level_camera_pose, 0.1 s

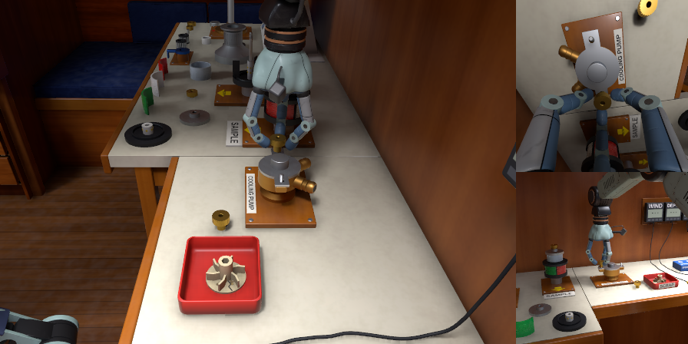R 42 317 569, 0 100 0, -79 0 61, 31, tips 0 -23 147, 20 12 147, -20 11 146. Camera 410, 1 56 83, 100 -2 0
R510579392500600500421500561031t500500500i500500500m500500500

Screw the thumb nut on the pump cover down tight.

R510579392499600500402499518031m501500500
